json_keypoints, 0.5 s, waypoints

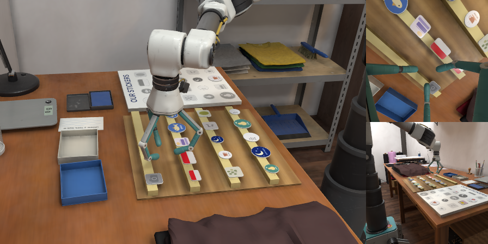R 607 11 34, -1 0 -100, -20 98 0, 47, tips 0 -30 167, 26 16 168, -26 15 168. Base. Camera 820 834 636, -26 -83 -50, -96 27 6
{"arm": {"points": [608.6, 10.6, 154.5, 614.0, -22.4, 34.4, 600.3, 43.6, 34.6], "thumb": [0.0, -30.2, 167.2], "index": [25.8, 15.6, 167.5], "middle": [-26.0, 14.8, 167.6]}, "base": [0.0, 0.0, 0.000]}

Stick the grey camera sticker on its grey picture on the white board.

{"arm": {"points": [647.0, 72.9, 136.7, 653.7, 40.3, 16.7, 640.0, 105.9, 16.8], "thumb": [0.0, -30.3, 167.2], "index": [25.7, 15.6, 167.6], "middle": [-25.9, 14.8, 167.7]}, "base": [0.0, -0.1, 0.000]}
